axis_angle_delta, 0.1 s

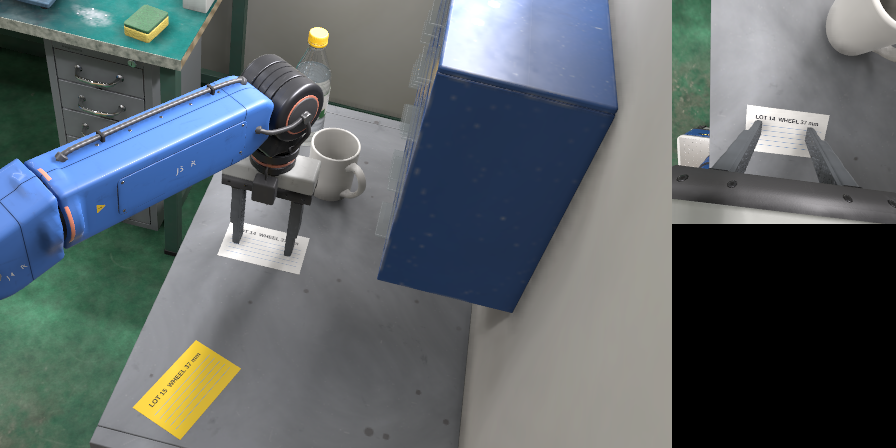R 799 -418 13, 0 0 -100, 0 -100 0, 70. Camera 26 -558 902, 69 3 -73, 20 -97 14

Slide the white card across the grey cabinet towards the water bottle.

position: 0.1 0.0 0.1; rotation: 0.27 -0.27 -0.92 0.2; gripper: 7.0
